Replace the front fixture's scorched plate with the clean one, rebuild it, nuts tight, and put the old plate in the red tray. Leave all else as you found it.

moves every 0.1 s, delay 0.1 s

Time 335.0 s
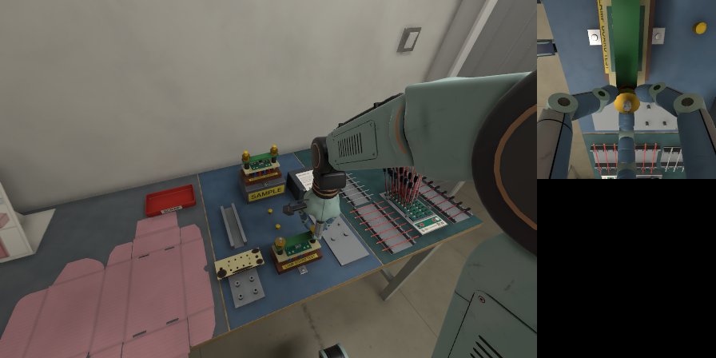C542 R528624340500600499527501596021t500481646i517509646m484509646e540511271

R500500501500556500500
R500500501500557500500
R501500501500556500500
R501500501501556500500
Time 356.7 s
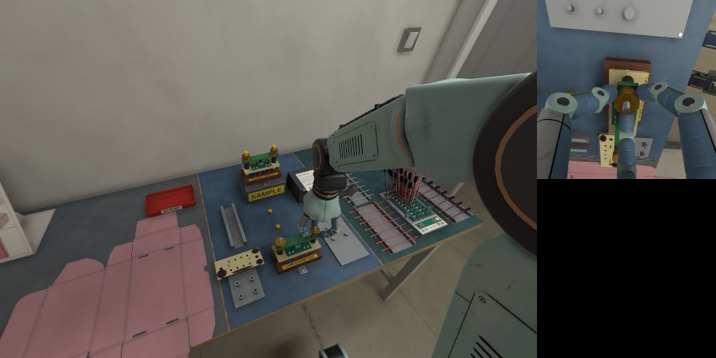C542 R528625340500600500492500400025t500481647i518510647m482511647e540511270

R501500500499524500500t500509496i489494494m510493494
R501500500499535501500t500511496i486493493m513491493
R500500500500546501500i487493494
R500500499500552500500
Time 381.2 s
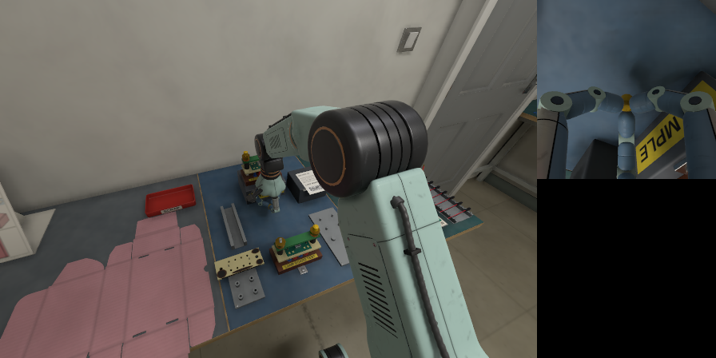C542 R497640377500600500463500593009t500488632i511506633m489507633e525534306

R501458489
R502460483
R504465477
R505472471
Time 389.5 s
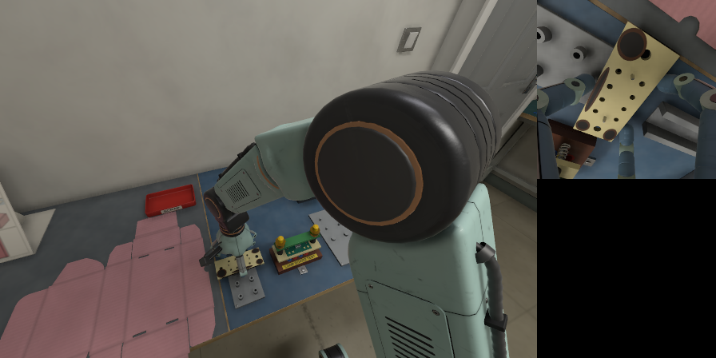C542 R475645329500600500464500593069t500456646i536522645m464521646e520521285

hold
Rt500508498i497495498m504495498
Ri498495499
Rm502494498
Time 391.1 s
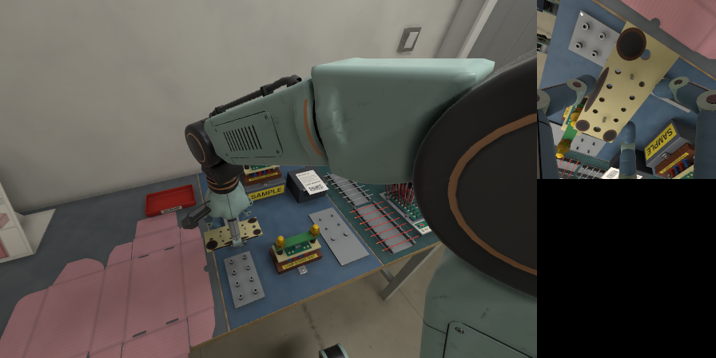C542 R473606329500600500464500593063t500457645i531520644m469521644e531513272

R476470509
R466481513
R459490515i497495499m503494499
R458497516
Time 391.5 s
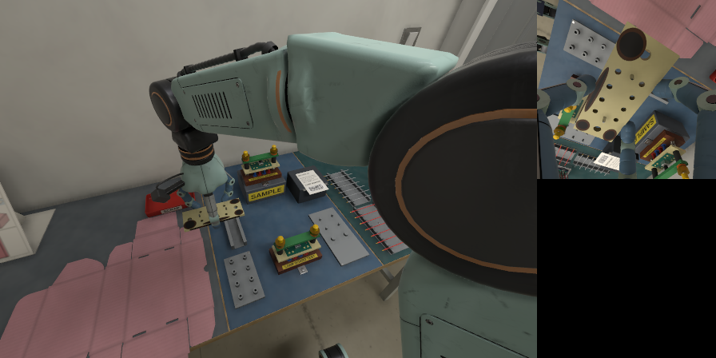C542 R462595334500600500464500593063t500457645i531520644m469521645e527515275

R460500515i496495499m504495499
R470502511
R480503507
R491502504500500501500
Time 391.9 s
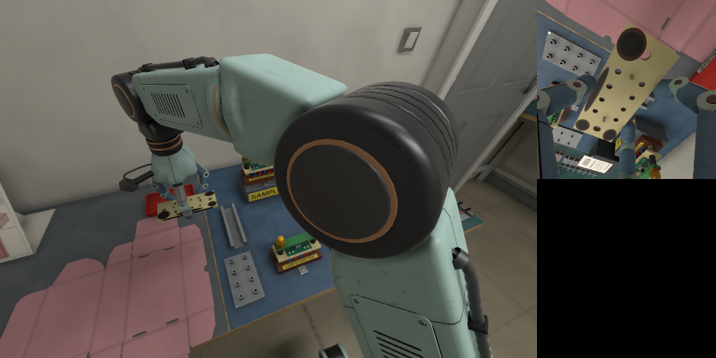C542 R446595339501600500464500593063t500457645i531520644m469520645e514523284

hold
R500500500
hold
B500501500
B507505501
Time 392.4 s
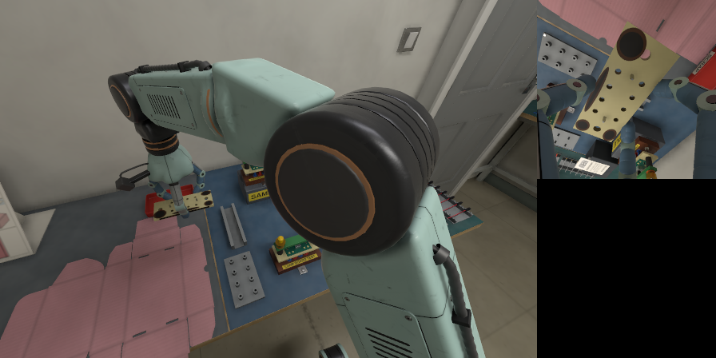C542 R445595340500600500464500593063t500457645i531520644m469520645e512524285

B518512502
B531520503
B539527504
B544530505
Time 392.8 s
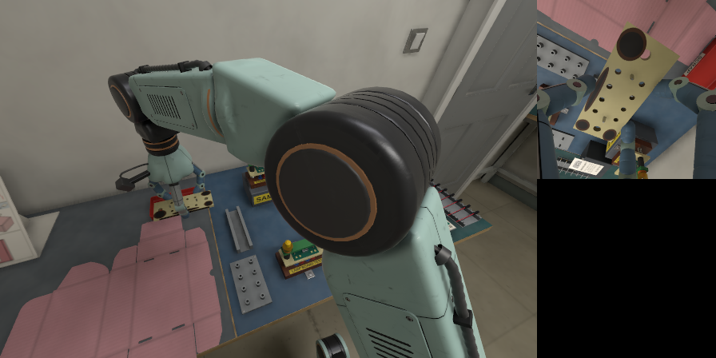C541 R445595340500600500464500593063t500457645i531520644m469520645e509524287

B543529505
B539526505
B529519504
B517512502
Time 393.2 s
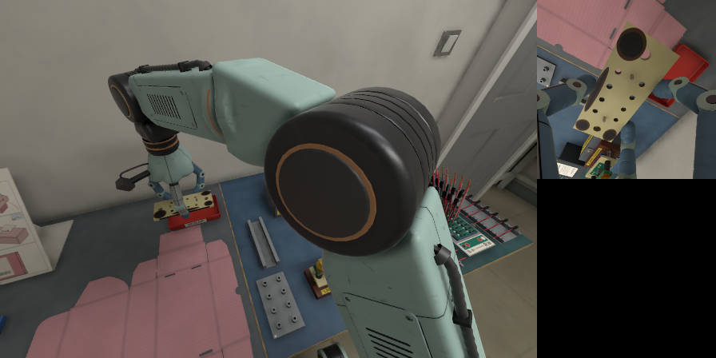C542 R445595339500600500464500593063t500457645i531520644m469520645e513524284

hold
hold
hold
hold
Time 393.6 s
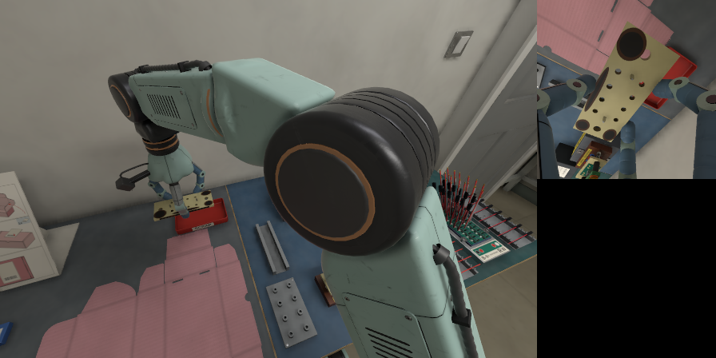C542 R445595340500600500464500593063t500457645i531520644m469520645e512524285

hold
hold
hold
R498500508
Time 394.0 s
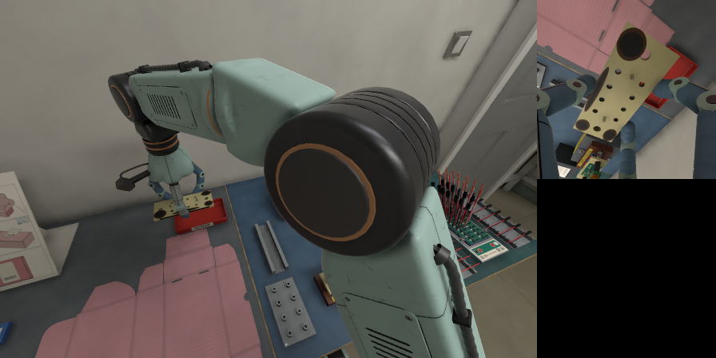C542 R445595340500600500464500593063t500457645i531520644m469520645e512524285

R495500518
R492502530
R489504539
R488510542
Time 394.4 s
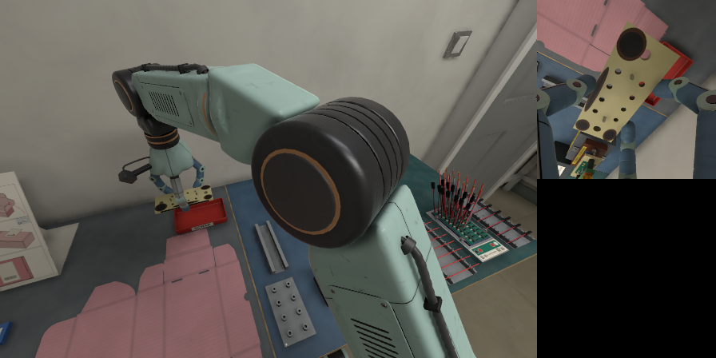C542 R443595347500600500464500593063t500457645i531520644m469520645e508529290

R489516539
R491523535501501500500
R492528529
R493534524
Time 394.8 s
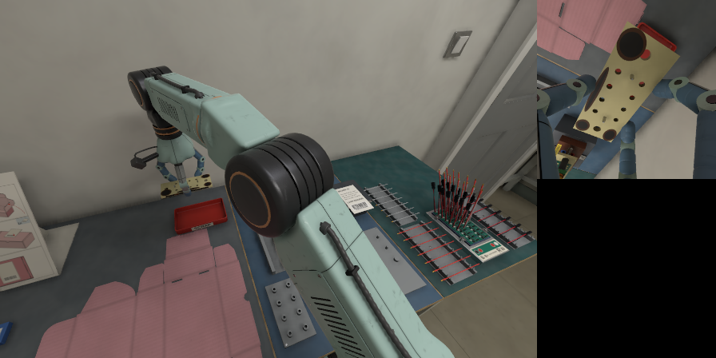C542 R438602363500600499465501594063t500457645i531520644m469520645e499545302

R494540520
R496545514
R498546509
R499545504500501500500
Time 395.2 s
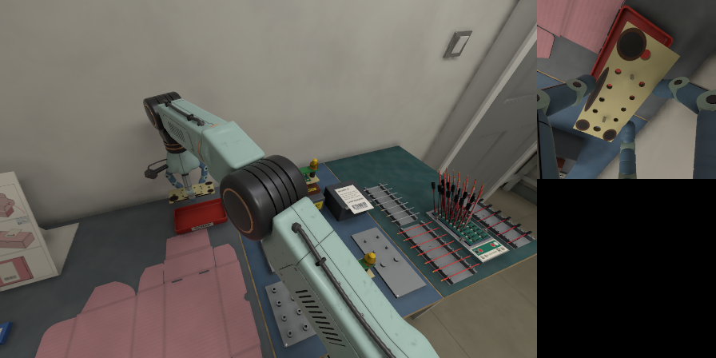C542 R436619372500600500465501594063t500457645i531520644m469520645e495557308

R499541502
R500533500
R500522500
R500510500
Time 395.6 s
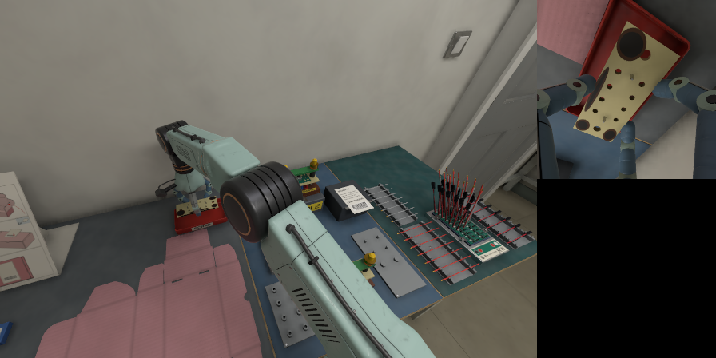C542 R435637373501600499466501594063t500457645i531520644m469520645e494562310

hold
hold
hold
hold
R500503500
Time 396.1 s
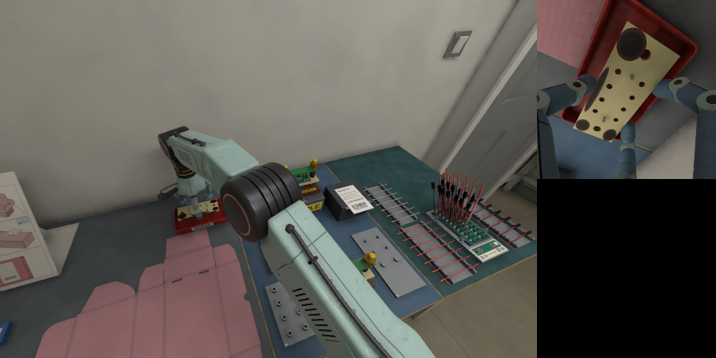C542 R435639373500600500466501594063t500457645i531520644m469520645e493562311

R500507501
R500511502
R500512501
R501512500
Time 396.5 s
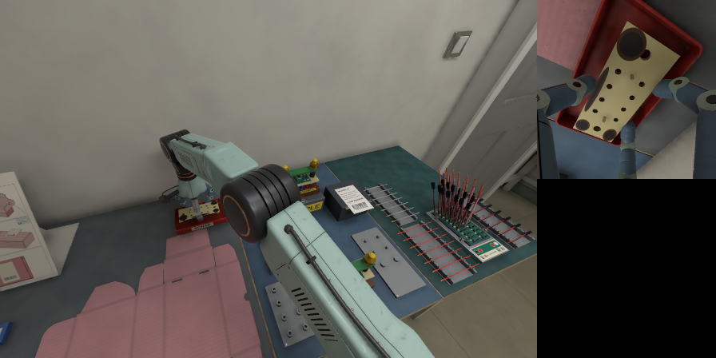C542 R435643374500600500466501594063t500457645i531520644m469520645e493563311

R500509500
R500506500
R500504500
hold
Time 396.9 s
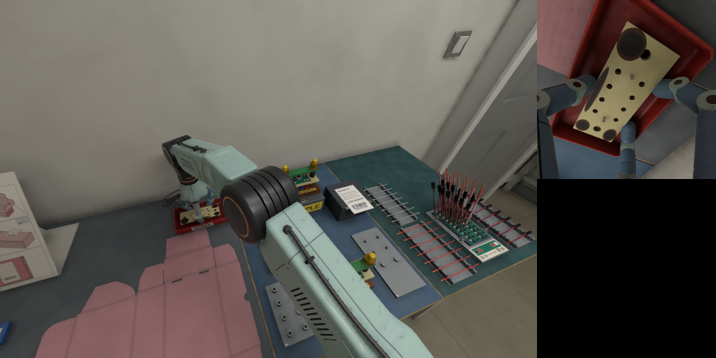C542 R435647374500600500466501594063t500457645i531520644m469520645e493565312

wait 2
Rt500504499i498497499m502498499
Rt500500501i499500500m501500500
Rt500498501i502501503m498501502
Rt500497501i503502503m497501502
hold
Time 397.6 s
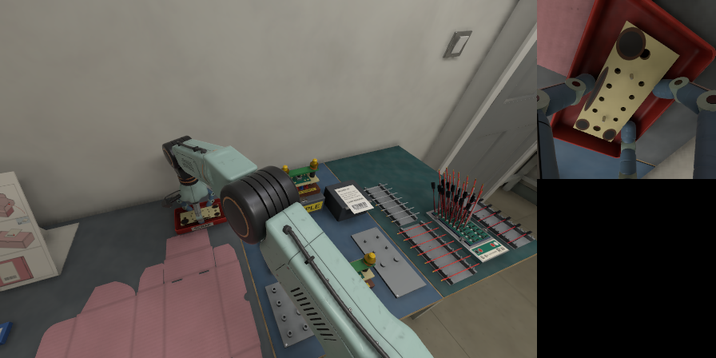C542 R435647374500600500466501594065t500455646i532521644m468521645e493565312

Ri503501501m498501501
R500499500t500500501i504500500m496501500
R500497500t500501500i504500500m495501500
R500492500t500501500i504500500
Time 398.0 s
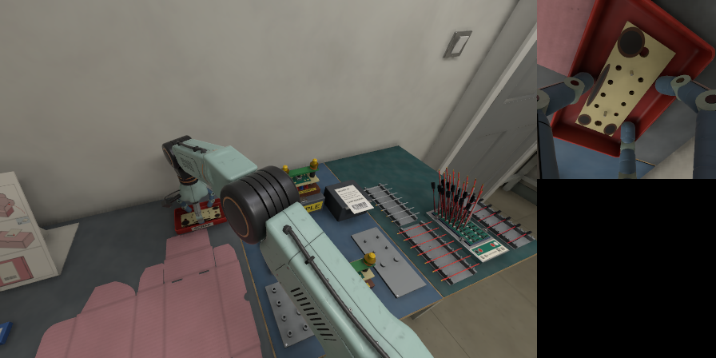C542 R435647374500600500466501594072t500453647i536522647m464522647e493565312

R500487500
R500482500m498500500
R500476500
R500467499
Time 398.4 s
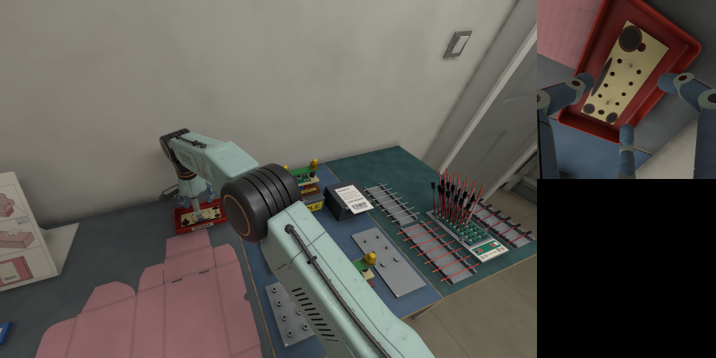C542 R435640374500600500466500594074t500454647i539522647m461523646e493563311

R500457499i501501500
R501452498
R502453496500500500500
R503462492
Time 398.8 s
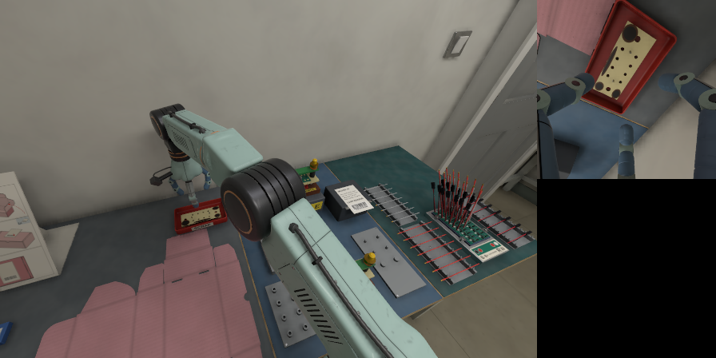C542 R436622373500600500466500594075t500454647i539523647m461523647e494559309

R504477488
R504489489
R503496494
hold
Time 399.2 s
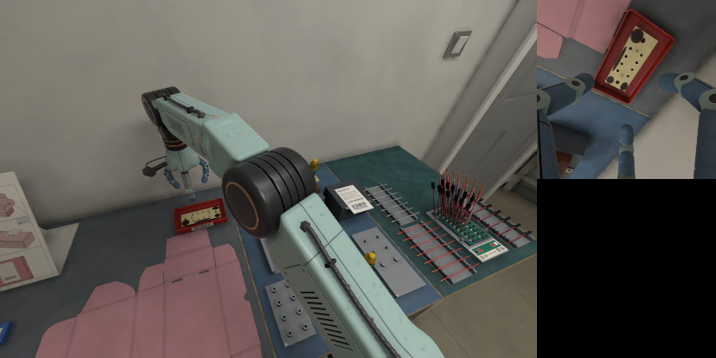C542 R437612369500600500466500594075t500454647i540523647m460523646e496552306

hold
hold
hold
hold
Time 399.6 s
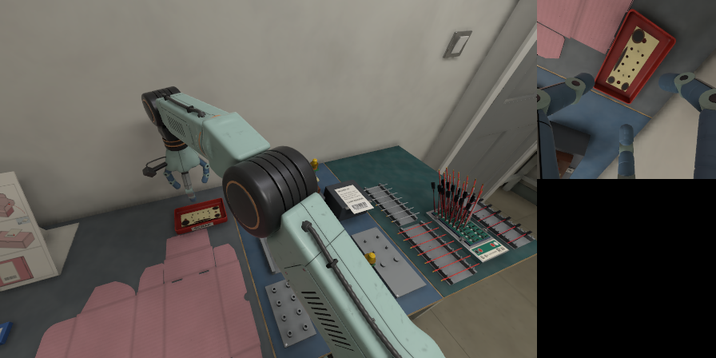C542 R437613369500600500466500594075t500454647i540523647m460523646e497551306

hold
hold
hold
hold
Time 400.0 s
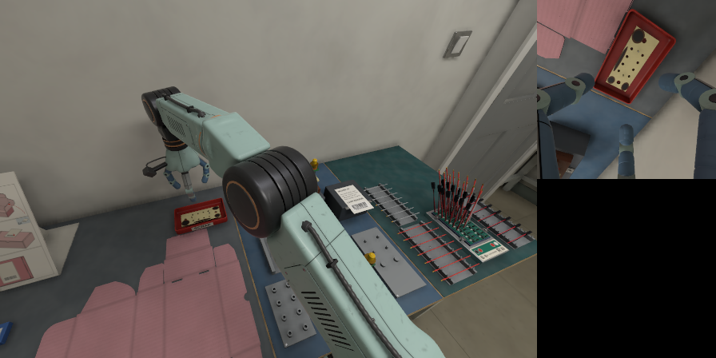C542 R437613369500600500466500594075t500454647i540523647m460523646e497551306

done
